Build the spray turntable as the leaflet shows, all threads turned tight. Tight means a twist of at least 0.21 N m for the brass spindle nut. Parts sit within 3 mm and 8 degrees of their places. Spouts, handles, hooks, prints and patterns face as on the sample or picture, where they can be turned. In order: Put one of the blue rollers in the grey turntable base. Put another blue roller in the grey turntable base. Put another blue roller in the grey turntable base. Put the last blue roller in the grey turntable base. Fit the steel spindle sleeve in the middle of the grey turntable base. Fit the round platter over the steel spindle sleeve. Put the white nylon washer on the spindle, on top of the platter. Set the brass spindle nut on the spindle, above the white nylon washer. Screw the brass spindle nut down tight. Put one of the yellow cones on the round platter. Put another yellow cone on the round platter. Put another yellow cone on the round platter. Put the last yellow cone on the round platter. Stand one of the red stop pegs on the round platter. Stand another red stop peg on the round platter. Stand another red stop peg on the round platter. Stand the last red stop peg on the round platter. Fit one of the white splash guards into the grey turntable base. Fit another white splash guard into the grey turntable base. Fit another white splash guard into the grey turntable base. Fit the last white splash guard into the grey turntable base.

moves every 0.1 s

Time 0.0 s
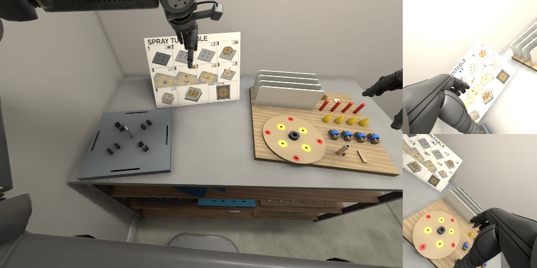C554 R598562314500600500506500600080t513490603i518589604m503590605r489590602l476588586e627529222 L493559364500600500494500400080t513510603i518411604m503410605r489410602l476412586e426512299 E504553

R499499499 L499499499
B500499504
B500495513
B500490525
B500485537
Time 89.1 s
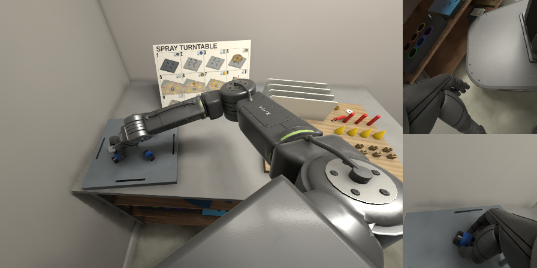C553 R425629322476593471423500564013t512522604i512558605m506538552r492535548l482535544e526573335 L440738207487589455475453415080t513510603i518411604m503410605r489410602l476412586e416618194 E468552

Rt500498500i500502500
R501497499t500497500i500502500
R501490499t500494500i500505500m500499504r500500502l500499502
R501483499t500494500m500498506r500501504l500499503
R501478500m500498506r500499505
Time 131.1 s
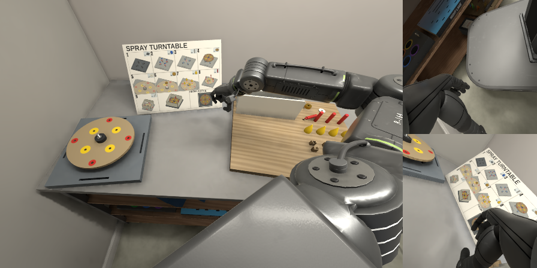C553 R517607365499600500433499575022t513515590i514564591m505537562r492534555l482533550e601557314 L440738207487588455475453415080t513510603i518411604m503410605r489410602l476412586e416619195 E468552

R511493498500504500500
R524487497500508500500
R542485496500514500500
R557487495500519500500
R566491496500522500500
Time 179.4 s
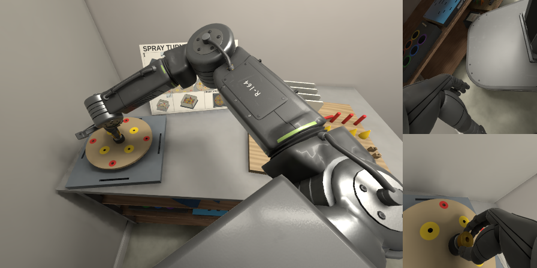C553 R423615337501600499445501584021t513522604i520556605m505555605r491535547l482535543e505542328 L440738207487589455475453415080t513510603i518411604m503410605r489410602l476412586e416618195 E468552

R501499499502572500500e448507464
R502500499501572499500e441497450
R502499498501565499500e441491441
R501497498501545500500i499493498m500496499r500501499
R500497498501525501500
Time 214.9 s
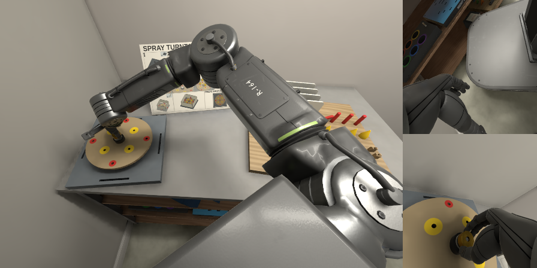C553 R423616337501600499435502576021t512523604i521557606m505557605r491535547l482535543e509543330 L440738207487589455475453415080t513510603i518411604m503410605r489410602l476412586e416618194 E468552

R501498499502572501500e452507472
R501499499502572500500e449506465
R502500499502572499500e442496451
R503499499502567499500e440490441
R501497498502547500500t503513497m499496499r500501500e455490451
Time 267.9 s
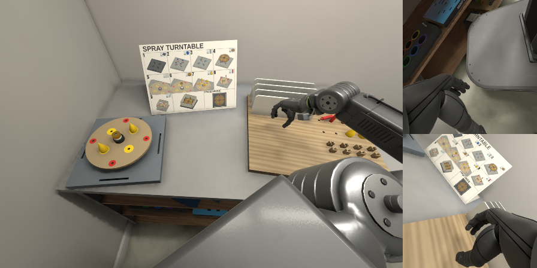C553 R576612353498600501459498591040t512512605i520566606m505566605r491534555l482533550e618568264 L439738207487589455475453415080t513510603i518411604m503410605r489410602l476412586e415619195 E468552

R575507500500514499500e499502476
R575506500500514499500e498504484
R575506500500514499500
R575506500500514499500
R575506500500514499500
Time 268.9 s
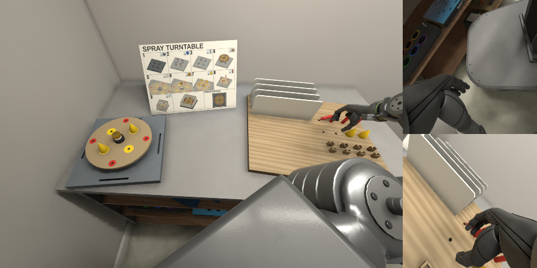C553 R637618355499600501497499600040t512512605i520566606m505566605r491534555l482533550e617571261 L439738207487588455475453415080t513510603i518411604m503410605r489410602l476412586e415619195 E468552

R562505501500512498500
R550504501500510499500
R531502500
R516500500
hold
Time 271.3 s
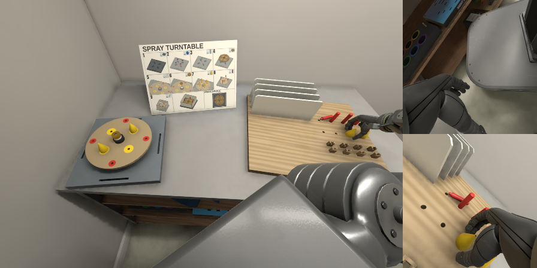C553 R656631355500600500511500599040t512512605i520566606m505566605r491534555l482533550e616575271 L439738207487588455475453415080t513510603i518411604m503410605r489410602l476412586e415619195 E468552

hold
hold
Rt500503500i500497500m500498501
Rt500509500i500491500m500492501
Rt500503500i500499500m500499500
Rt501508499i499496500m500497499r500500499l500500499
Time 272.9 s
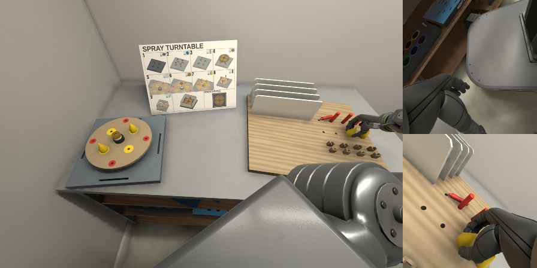C553 R656630355500600500510500599022t513522605i520557606m505556605r492533552l483533547e616575270 L439738207487588455475453415080t513510603i518411604m503410605r489410602l476412586e415619195 E468552

R471480499500495500500
R454480498500491500500m500497499r500500498l500500498
R441481498500489500500
R433483498500487500500r500500498l500500498
R428485498500487500500e500497480
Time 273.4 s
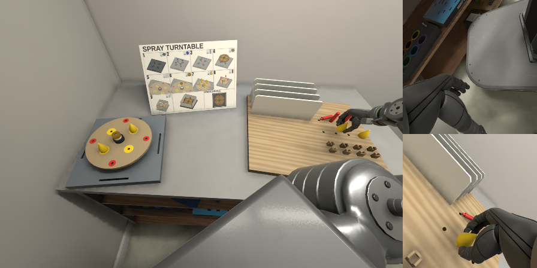C553 R638622355501600500499500600022t513522605i520557606m505556605r492533550l482533544e617571262 L439738207487588455475453415080t513510603i518411604m503410605r489410602l476412586e415619195 E468552

R427487498500486501500
R426488498500486501500r500501499l500501499
R426488498500486501500
R426489498500486501500e501496500
R426489498500486501500e501497505
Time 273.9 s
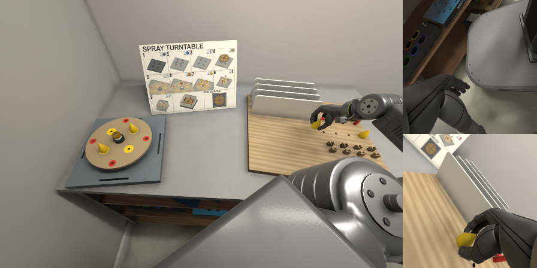C553 R609617354501600500480500598022t513522605i520557606m505556605r492534548l482534543e618569258 L439738207487588455475453415080t513510603i518411604m503410605r489410602l476412586e415619195 E468552

R426489498500486501500r500501499l500501500e501498510
R426489498500486501500e501497516
R426490498500486501500e501497521
R426490498500486501500e501497525
R426490498500486501500e500495532
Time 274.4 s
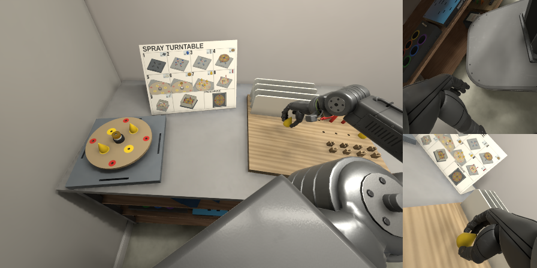C553 R580613353501600500462500592022t513522605i520557606m505556605r492535547l482535543e618568263 L439738207487588455475453415080t513510603i518411604m503410605r489410602l476412586e415619195 E468552

R426490498500486501500e499496536
R427491498500486501500e497493542
R427491498500486500500e494490549
R427491498499486500500e491488554
R427491498500486501500e486484558
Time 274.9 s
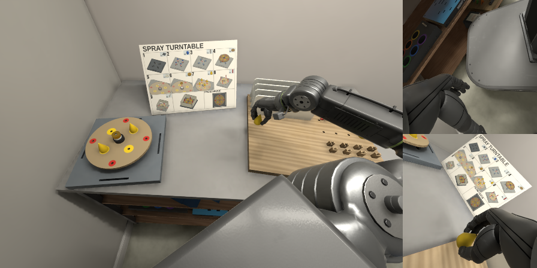C553 R550610352501600500445501583022t513522605i520557606m505556605r492535547l482535543e617565281 L439738207487588455475453415080t513510603i518411604m503410605r489410602l476412586e415618195 E468552

R427491498500486501500e482482560
R427491497500486501500e475479563
R427491497500486500500
R427491498500486500500
R427492498500486501500
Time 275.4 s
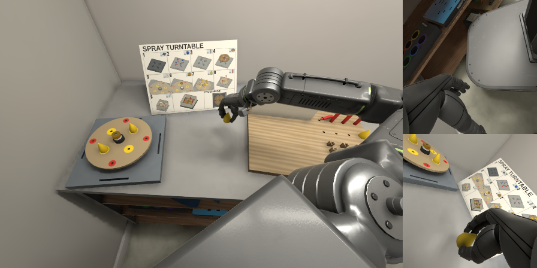C553 R521606351502600500429501571022t513522605i520557606m505556605r492535547l482535543e606556306 L439738207487588455475453415080t513510603i518411604m503410605r489410602l476412586e416618195 E468552

R427492498500486501500
R427492497500486501500e444474553
R426492497500486501500e440474548
R427493497501486501500e436476542
R427493498501486501500
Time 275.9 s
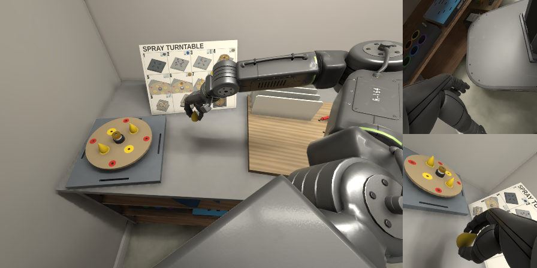C553 R494604350501600499418501557022t513522605i520557606m505556605r492535547l482535543e583545328 L439738207487588455475453415080t513510603i518411604m503410605r489410602l476412586e416619195 E468552

R427494498501486501500
R427494498500486501500
R426495498500486501500
R426496498500486501500e429494515
R426496498501486501500e428497510
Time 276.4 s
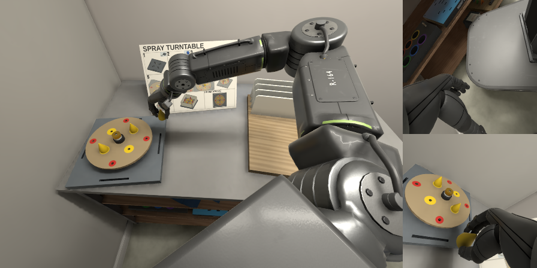C553 R462602349502600500407502538022t513522605i520557606m505556605r492535547l482535543e556540337 L440738207487588455475453415080t513510603i518411604m503410605r489410602l476412586e416619195 E468552

R427497498501487501500e430502505
R427499498501487502500e431506500
R427502498500487502500
R427504499500486502500
R428509499501486501500
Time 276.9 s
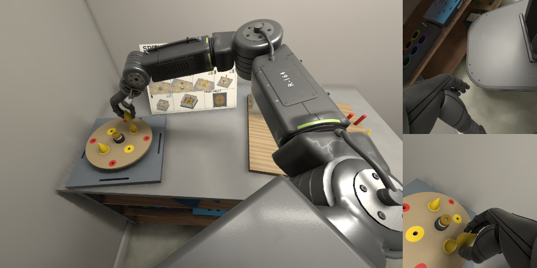C553 R432602348502600500402502520022t513522605i520557606m505556605r492535547l482535543e527543337 L440738207487589455475453415080t513510603i518411604m503410605r489410602l476412586e416618195 E468552

R432514499501487501500t502510498r499501499
R447521499501490501500
R464524499500493502500
R481519500
hold
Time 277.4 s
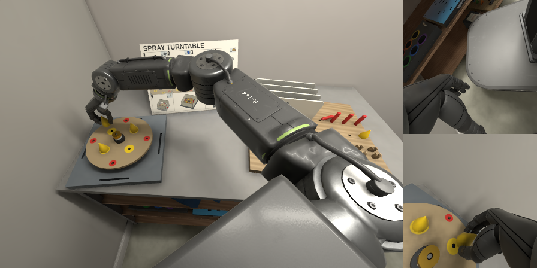C553 R412610347501600500400501506022t513522605i520557606m505556605r491536547l482535543e506555330 L440738207487589455475454415080t513510603i518411604m503410605r489410602l476412586e416618195 E468552

R499504501501500501500
hold
hold
hold
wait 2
R503499500
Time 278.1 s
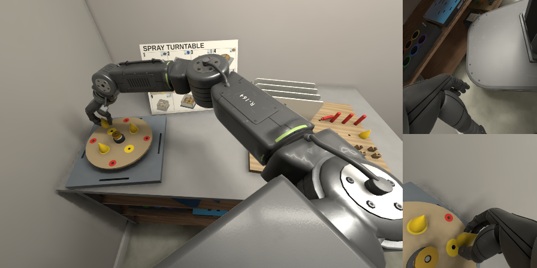C553 R411611347500600500400500506022t513522605i520557606m505556605r491536547l482535543e505555329 L440738207487589455475453415080t513510603i518411604m503410605r489410602l476412586e416618195 E468552

hold
hold
hold
hold
R502507500
R502515500499500501500
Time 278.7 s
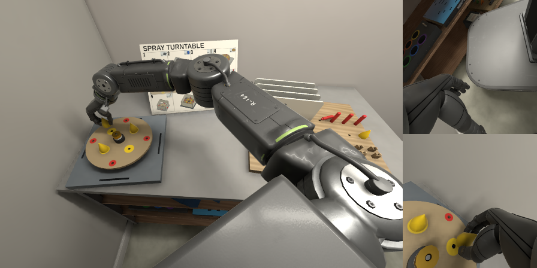C553 R411612347500600500400500506022t513522605i520557606m505556605r491536547l482535543e506556330 L440738207487589455475453415080t513510603i518411604m503410605r489410602l476412586e416618195 E468552

R502519500
R502517500e497508498
R502513500500500500500
R501509500
R501508500
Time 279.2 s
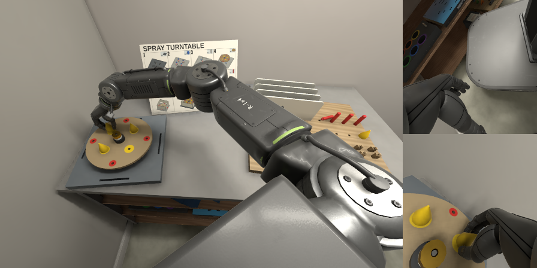C553 R411618347500600500400500506022t513522605i520557606m505556605r491536547l482535543e505559329 L440738207487589455475453415080t513510603i518411604m503410605r489410602l476412586e416618195 E468552

R501507499
R502505499
hold
Rt500510498i499494499
hold
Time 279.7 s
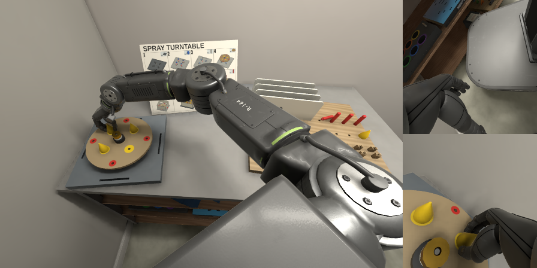C553 R411620347500600500400500506022t513522605i520557606m505556605r491536547l482535543e505560329 L440738207487589455475453415080t513510603i518411604m503410605r489410602l476412586e416618195 E468552

hold
hold
Rt501507498i499495499m500498499
Rt500502500i500498500m500499500
Rt500499500i500501500m500501500
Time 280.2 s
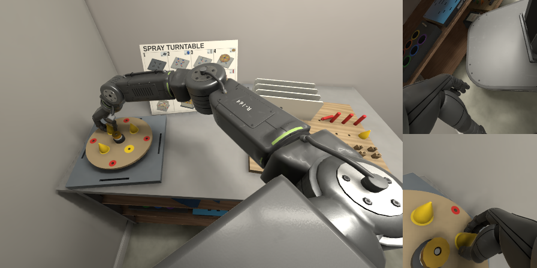C553 R411621347500600500400500506022t512522605i520558606m505557605r491536547l482535543e505560329 L440738207487589455475453415080t513510603i518411604m503410605r489410602l476412586e416618195 E468552

R501498499t500499500i500501500m500501500
Rt500498500i500502500m500502500
Rt500498500i500503500m500503500
Rt500495500i500506500m500506500r500499501l500500501
Rt500493500i500507499m500507500l500500502
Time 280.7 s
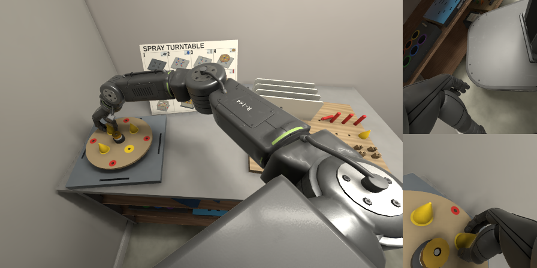C553 R411620347500600500400500506030t512518605i520562606m505561605r491536547l481535543e505560329 L440738207487589455475453415080t513510603i518411604m503410605r489410602l476412586e416618195 E468552

Ri500504499m500505500r500500504l501498504
Rr500499503l501497504
Rr500499506l501499504
Rl500500503
Rr500500504
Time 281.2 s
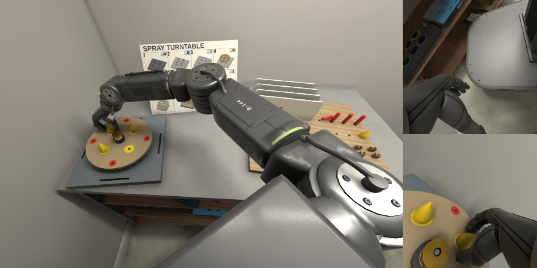C553 R411620347500600500400500506040t512513605i520566605m505566605r491534554l482533549e505560329 L440738207487589455475453415080t513510603i518411604m503410605r489410602l476412586e416618195 E468552

hold
R502499499
Rl501500501
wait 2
R501488499
R501477499
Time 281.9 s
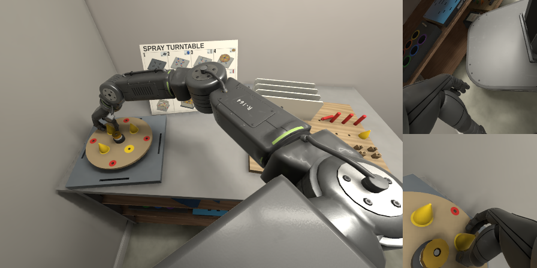C553 R411619347500600500400500506040t512513605i520566605m505566605r491534556l482533550e505560329 L440738207487589455475453415080t513510603i518411604m503410605r489410602l476412586e416618195 E468552

R502468499
R506464500500501500500
R520463502500505500500
R538464505500509500500e541466517
R556470508500514500500
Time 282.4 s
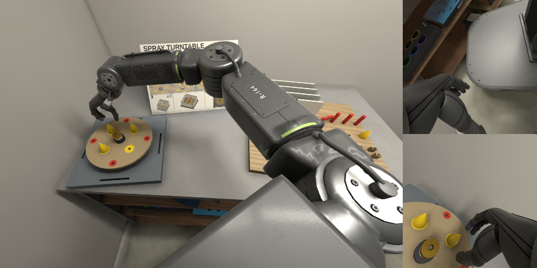C553 R418605348500600500401500512040t512513605i520566605m505566605r491534556l482533550e512551333 L440738207487589455475454415080t513510603i518411604m503410605r489410602l476412586e417618195 E468552

R567477509500517500500
R573485509499518500500
R575491508499519500500e570477507
R576494508499519500500
R576496507499519499500
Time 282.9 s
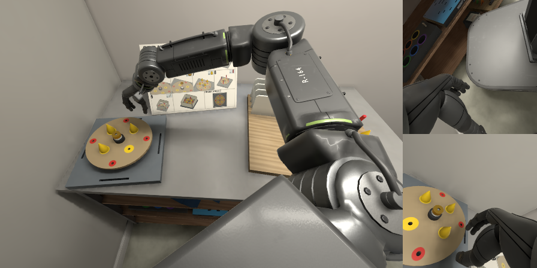C553 R447599353499600501407499537040t512513605i520566605m505566605r491534556l482533550e539539338 L440738207487589455475453415080t513510603i518411604m503410605r489410602l476412586e416618195 E468552

R577498507499519499500
R576499506499519499500
R577501506500520499500e565503486
R576501506500520499500e565505481
R576502505500520499500e563509477
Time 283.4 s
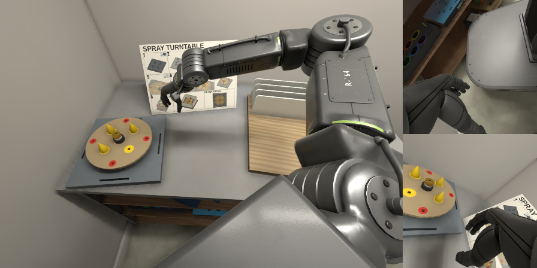C553 R477599356499600500421499561040t512513605i520566605m505566605r491534556l482533550e567539334 L440738207487588455475453415080t513510603i518411604m503410605r489410602l476412586e416618195 E468552

R576502504499519499500e564515472
R576503504499519499500e561519468
R576504503500520499500e559522463
R576505502500520499500e557525458
R576505502500520499500
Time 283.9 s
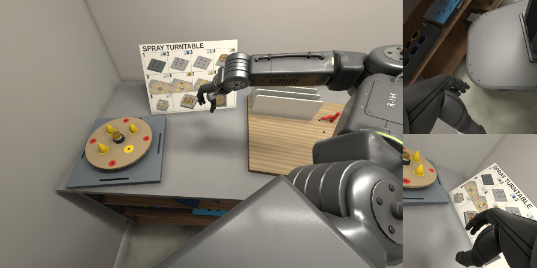C553 R508600359499600500440499580040t512513605i520566605m505566605r491534556l482533550e592546321 L439738207487588455475453415080t513510603i518411604m503410605r489410602l476412586e416618195 E468552

R576505502500519499500
R576505501499519499500
R576506500499520499500
R576506500500520499500
R576506499500520499500e525530444
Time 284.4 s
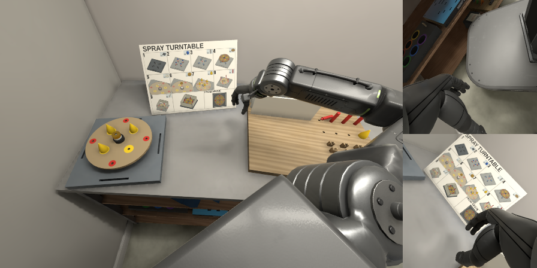C553 R538602360499600500464500593040t512513605i520566605m505566605r491534556l482533550e610559300 L439738207487588455475453415080t513510603i518411604m503410605r489410602l476412586e416618195 E468552

R577506499500520499500e519530445
R577506498500520499500
R577506497500520499500
R577507497499520499500e507517455
R577507496499519499500e505515457
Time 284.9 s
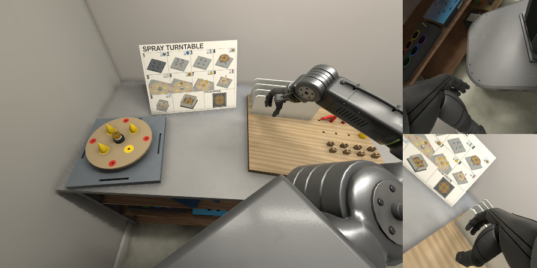C553 R565605361499600500488500599040t512513605i520566605m505566605r491534556l482533550e616569279 L439738207487588455475453415080t513510603i518411604m503410605r489410602l476412586e416619195 E468552

R577507496499519499500e502512464
R576507495500520499500e501510467
R576507495500520499500e500507472
R577507494500520498500e499507476
R577507494500520498500
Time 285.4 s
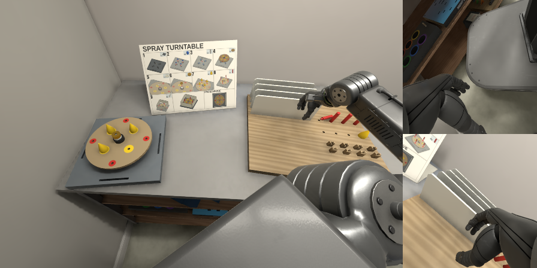C553 R599608360499600500517500598040t512513605i520566605m505566605r491534556l482533550e617574266 L439738207487588455475453415080t513510603i518411604m503410605r489410602l476412586e415619195 E468552

R577507493499520499500
R576507493500520499500
R576508492500519499500e499503493
R576508492500519499500
R576509491500519499500
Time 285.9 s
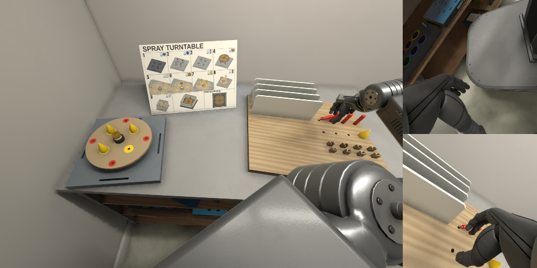C553 R626611358499600500540501591040t512513605i520566605m505566605r491534556l482533550e617575262 L439738207487588455475453415080t513510603i518411604m503410605r489410602l476412586e415619195 E468552

R576509490500520499500
R575510490499520498500e500500511
R574511489499520498500
R572512490500519499500
R562514490500516499500
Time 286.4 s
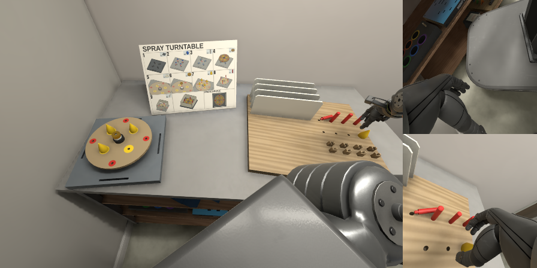C553 R659616355499600500565501576040t512513605i520566605m505566605r491534556l482533550e617574266 L439738207487588455475453415080t513510603i518411604m503410605r489410602l476412586e415619195 E468552

R548514492500512498500
R530510494500508498500
hold
hold
hold
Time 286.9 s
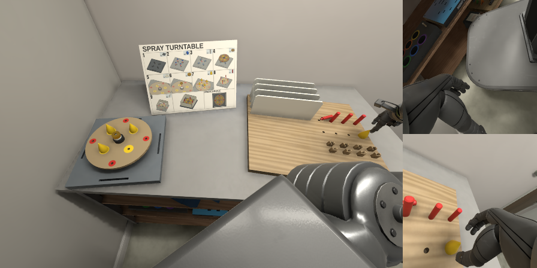C553 R669619353500600500572500570040t512513605i520566605m505566605r491534556l482533550e616574271 L439738207487588455475453415080t513510603i518411604m503410605r489410602l476412586e415619195 E468552

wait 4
R498499500
hold
hold
hold
R499507500
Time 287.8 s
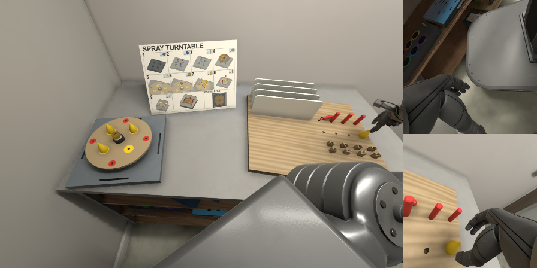C553 R669619353500600500572500570040t512513605i520566605m505566605r491534556l482533550e616574271 L439738207487588455475453415080t513510603i518411604m503410605r489410602l476412586e415619195 E468552

R499516500
R499523500
R499525500
R499523499
R499520499
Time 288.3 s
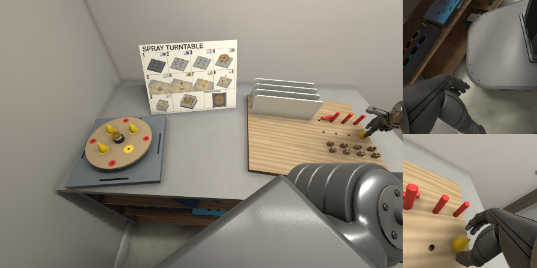C553 R669628353500600499572500570040t512513605i520566605m505566605r491534556l482533550e615576272 L439738207487588455475453415080t513510603i518411604m503410605r489410602l476412586e415619195 E468552

R499513499
hold
R499502500
hold
hold
